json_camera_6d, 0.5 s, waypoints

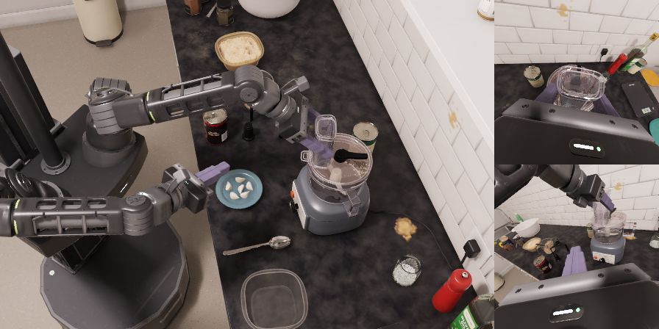R -57 10 1239, 63 -35 69, 73 57 -38, 0. L 197 -58 1285, 74 45 49, -11 81 -57, 68. Camera 1325, -1 -58 -81
{"right": {"position": [-0.057, 0.010, 1.239], "rotation": [0.261, -0.744, -0.615, 0.730, 0.569, -0.379], "gripper": 0.000}, "left": {"position": [0.197, -0.058, 1.285], "rotation": [0.659, -0.369, -0.655, -0.112, 0.813, -0.571], "gripper": 0.068}}

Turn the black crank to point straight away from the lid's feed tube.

{"right": {"position": [-0.056, 0.010, 1.239], "rotation": [0.262, -0.744, -0.614, 0.729, 0.569, -0.379], "gripper": 0.000}, "left": {"position": [0.198, -0.061, 1.296], "rotation": [0.628, -0.258, -0.735, -0.315, 0.778, -0.543], "gripper": 0.058}}
